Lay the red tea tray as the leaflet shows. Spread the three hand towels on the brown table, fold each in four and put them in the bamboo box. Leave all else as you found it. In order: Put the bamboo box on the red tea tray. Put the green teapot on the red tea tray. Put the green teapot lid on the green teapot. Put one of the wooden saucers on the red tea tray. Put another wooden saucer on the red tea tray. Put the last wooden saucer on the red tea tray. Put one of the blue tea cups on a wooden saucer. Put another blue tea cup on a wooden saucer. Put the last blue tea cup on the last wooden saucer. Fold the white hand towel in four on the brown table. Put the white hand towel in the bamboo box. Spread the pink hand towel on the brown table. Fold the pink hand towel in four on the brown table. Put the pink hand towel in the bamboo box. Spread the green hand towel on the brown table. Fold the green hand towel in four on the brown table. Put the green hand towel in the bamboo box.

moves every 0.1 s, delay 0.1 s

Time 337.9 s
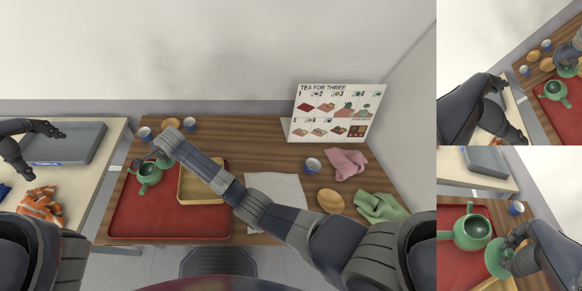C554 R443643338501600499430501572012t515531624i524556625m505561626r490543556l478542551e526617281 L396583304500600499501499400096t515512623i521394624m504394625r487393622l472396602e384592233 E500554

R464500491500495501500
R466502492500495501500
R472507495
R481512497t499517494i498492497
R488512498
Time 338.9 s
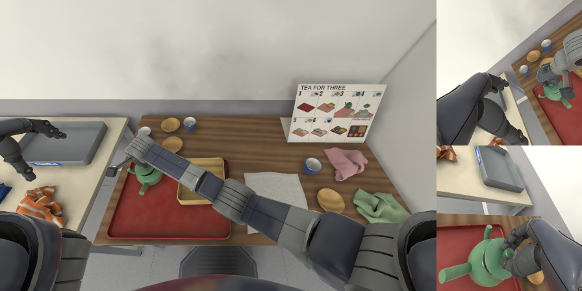C554 R422649334500600500424500565012t514531624i524556625m505561626r490543556l478542551e512606284 L397583304500600499501499400096t515512623i521394624m504394625r487393622l472396602e384592233 E500554

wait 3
R501498499
Rt501518495
hold
hold
R501500499
R501502499
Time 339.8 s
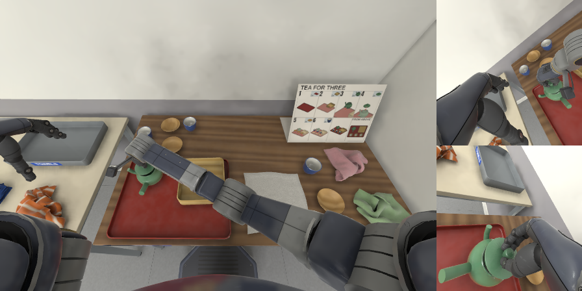C554 R422649334500600500424500565012t514531624i524556625m505561626r490543556l478542551e512606284 L396583304501600499501499400096t515512623i521394624m504394625r487393622l472396602e384592233 E500554

R501503499
R501504499
R501503499
R501503499
R501503499
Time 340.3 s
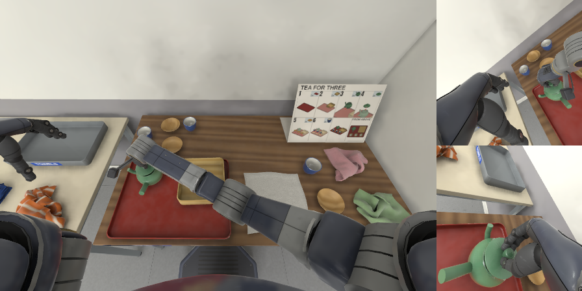C554 R422651335500600500424500565012t514531624i524556625m505561626r490543556l478542551e512606283 L396583304501600499501499400096t515512623i521394624m504394625r487393622l472396602e384592233 E500554

R502504498
R502504498
R501503499
R501503499
R501503499
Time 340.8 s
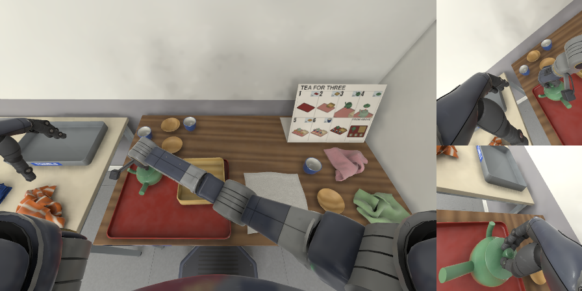C554 R422654334500600500424500565012t514531624i524556625m505561626r490543556l478542551e512607283 L396583304500600499501499400096t515512623i521394624m504394625r487393622l472396602e384592233 E500554

R501504499
R501505499t502518494m501490496
hold
R502499499
hold
